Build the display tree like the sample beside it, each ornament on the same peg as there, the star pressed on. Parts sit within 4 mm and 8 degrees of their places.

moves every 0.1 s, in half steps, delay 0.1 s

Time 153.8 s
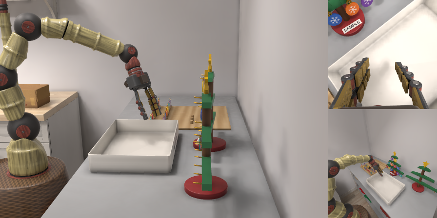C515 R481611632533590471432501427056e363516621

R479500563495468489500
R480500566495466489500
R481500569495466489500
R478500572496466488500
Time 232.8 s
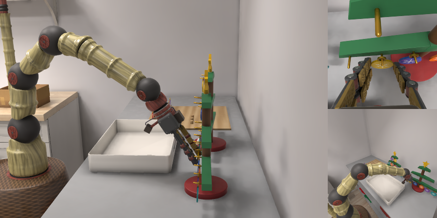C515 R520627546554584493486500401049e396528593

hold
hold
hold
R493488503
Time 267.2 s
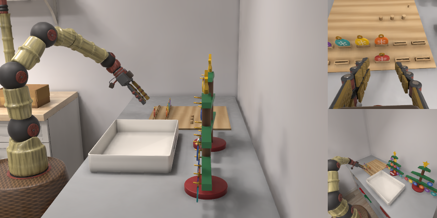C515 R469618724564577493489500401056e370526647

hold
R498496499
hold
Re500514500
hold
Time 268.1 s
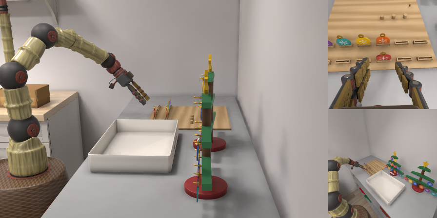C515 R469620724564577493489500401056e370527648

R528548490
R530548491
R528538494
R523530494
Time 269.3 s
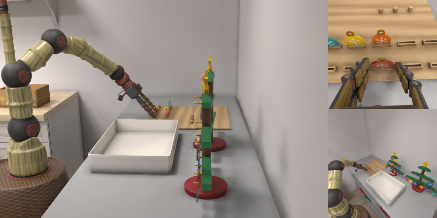C515 R480635722564577493489500401056e378533654

hold
hold
R499496497
hold
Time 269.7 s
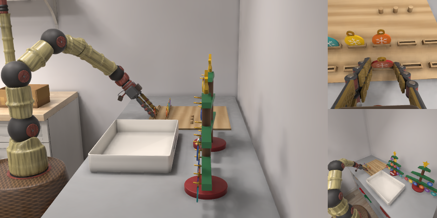C515 R480635722564576493489501401047e378533653

hold
R499496497500500500496
hold
R499492497
R499482497
R498466499
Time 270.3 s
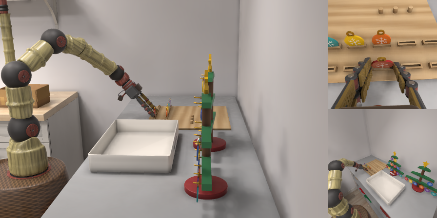C515 R480635722564577493489500401047e378533653

R497450498
R497430498
R498410496
R500398493
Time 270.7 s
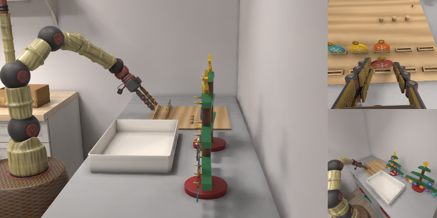C515 R480624722564576493489501401047e376530651

R499398483
R502414465499500502500
R504434440
R506462415501500503500
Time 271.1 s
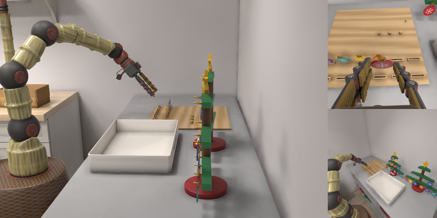C515 R480605718563577494490500401047e372524645

R506480393501500503500
R507492385499500504500
R508496383
R507496385499502504500
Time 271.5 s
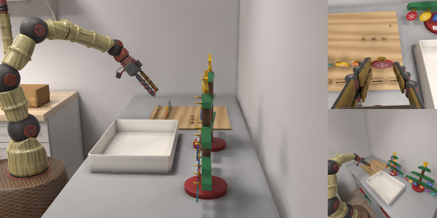C515 R482601696562579495490501400047e365520632

R506496384
R507494382499500504500
R507496382
R508494383499502504500
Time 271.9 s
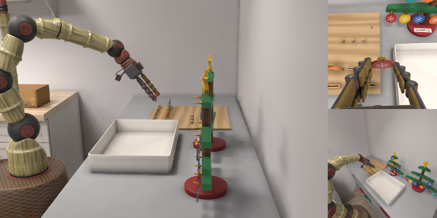C515 R484601671560580495491501400047e358517622

R508496383
R508494383498500503500
R507496385498500503500
R507494385499502504500
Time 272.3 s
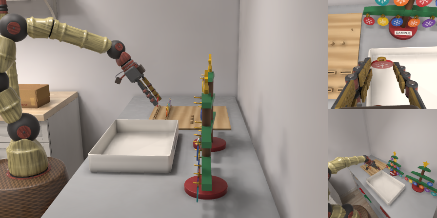C515 R486601647557582495491501400047e351516617

R508496383499502504500
R508494383
R507496382498500503500
R507496382498500503500
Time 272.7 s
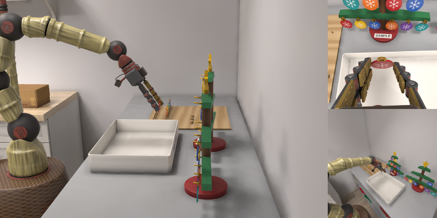C515 R488600623555583496491501400047e349515616

R508496383499502504500
R508496383499502504500
R508496383
R508496383498500503500
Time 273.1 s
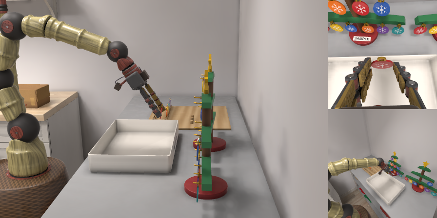C515 R490600598553585496491502400047e353515616

R507496385498500503500
R507496385499502504500
R507496385499502504500
R507496385
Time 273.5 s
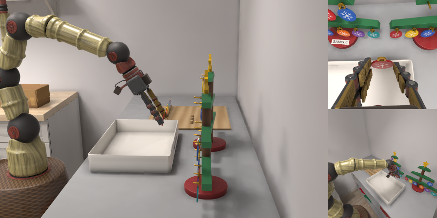C515 R492600574550586497491502400047e360515612

R507498385498500503500
R507496385498500503500
R509496386499500504500
R511494387
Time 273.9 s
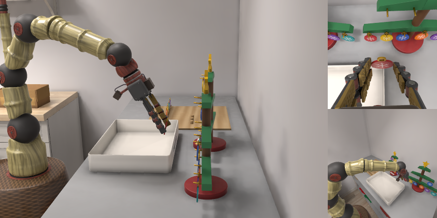C515 R494600549548588497491501400047e371517604

R517496389498502503500
R524496398
R533496411
R533496428498500499500
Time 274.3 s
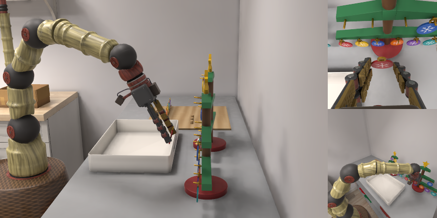C515 R499600526546589497491501400047e382521592

R531494446
R524494463
R517494478
R508496488
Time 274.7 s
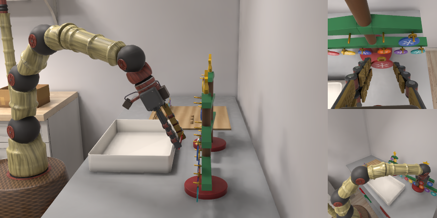C515 R505599515546589497491501400047e391526583

hold
hold
hold
R508496503
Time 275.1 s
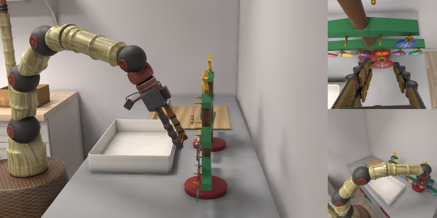C515 R506599514546589497491501400047e392527582

R518498502499502497500
R526500501
R529498500499502494500
R526496501
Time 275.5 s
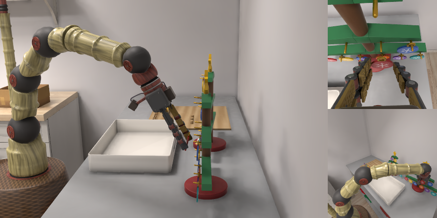C515 R511600514547588496490501400047e394528581

R522500500
R516500501
R512500501
hold
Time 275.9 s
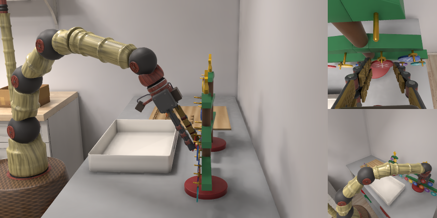C515 R516600514548587496490501401047e398530580

hold
hold
hold
R497498501
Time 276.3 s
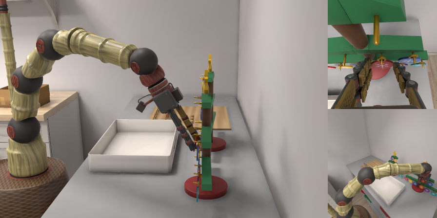C515 R516600514548587496490501401047e398530579

R497500501500500500510
R497498501500500500506
hold
hold
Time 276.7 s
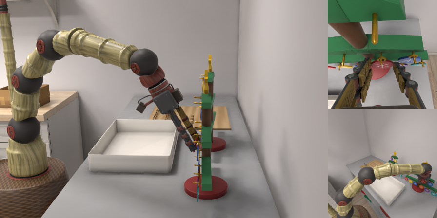C515 R516601514548587496490501401047e398530579

R498496503
hold
hold
hold
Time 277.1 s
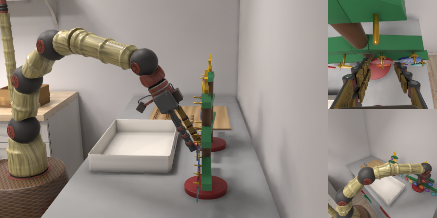C515 R516601514548587496490501401053e398530579

hold
hold
R493488503
R486478503
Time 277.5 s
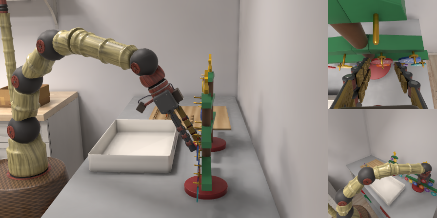C515 R516601514548587496490501401053e398530579

R479468503
R471464504
R456458509
R441454516500500500503
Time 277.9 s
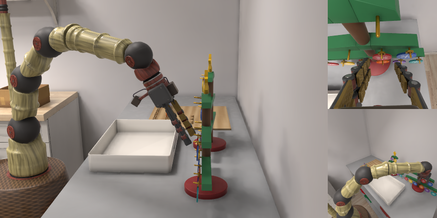C515 R512595514548587496490501401053e395528581

R436456534
R443466556500500500500
R461482580
R476496597499500497500
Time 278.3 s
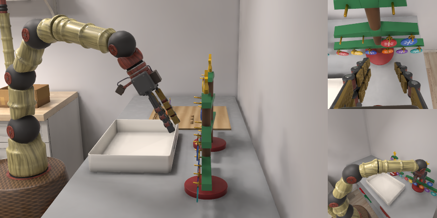C515 R500588523549587495490501401054e384521589

R486508608
R489510610499500497500
R492510610
R492512610502498497500
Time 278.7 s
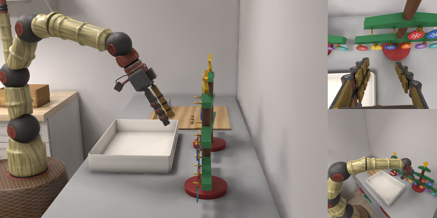C515 R497590545551586494489500401056e373516601

R491512611502498497500
R489512610501500496500
R491510611
R491512611
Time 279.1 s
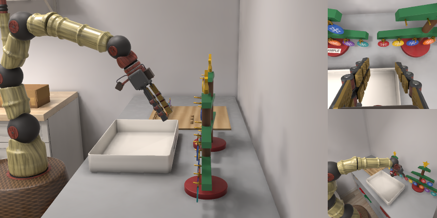C515 R495593568553584494489500401056e364515610

R492512610501498498500
R492512610501498496500
R492510610
R492510610502500497500
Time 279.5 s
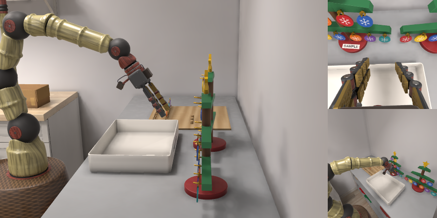C515 R494596592555583493489499401056e356514615

R492512610502500497500
R490514609502498497500
R490512609502498497500
R493512608502498497500
